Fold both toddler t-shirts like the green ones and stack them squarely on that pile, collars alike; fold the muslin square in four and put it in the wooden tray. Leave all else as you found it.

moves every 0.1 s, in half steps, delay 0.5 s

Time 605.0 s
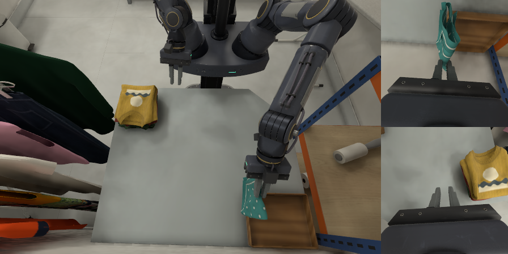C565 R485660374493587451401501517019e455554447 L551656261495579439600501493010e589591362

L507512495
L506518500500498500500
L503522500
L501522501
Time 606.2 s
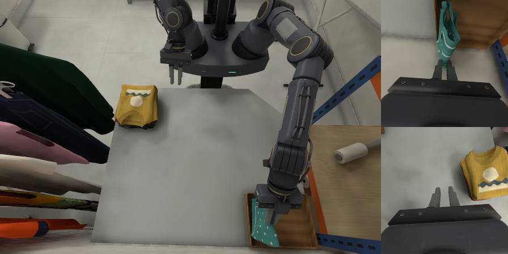C565 R485660374493587451401501517019e455554447 L557665246497579439600500495010e586607355

hold
hold
hold
hold
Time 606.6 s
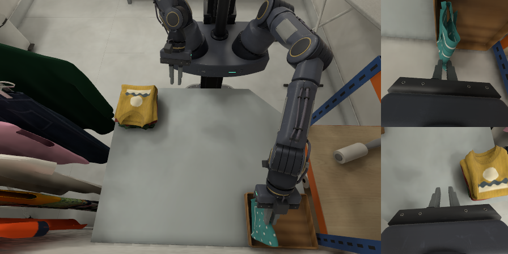C565 R485660374493587451401501517019e455554447 L557666247498579439600500496010e586607355

L501500501
L503502503
L507506504
L511508502
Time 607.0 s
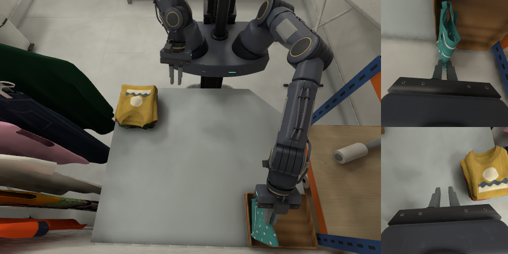C565 R485660374493587451401501517019e455554447 L558666247498579439600500496010e586607355

L514510502
L514512502
L517514502
L520518502
L524520501
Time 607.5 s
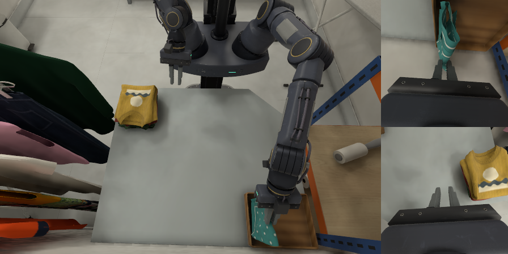C565 R485660374493587451401501517019e455554447 L558667247498579439600500496010e586607355

L527520500
L527520500
L528520502
L531522502
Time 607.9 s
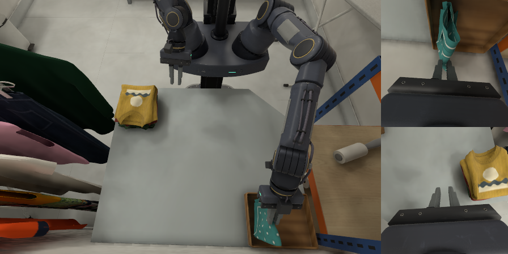C565 R485660374493587451401501517019e455554447 L561670247498579439600500495010e588607355

L531522502
L534524502
L531522502499500501500
L533524500499500504500
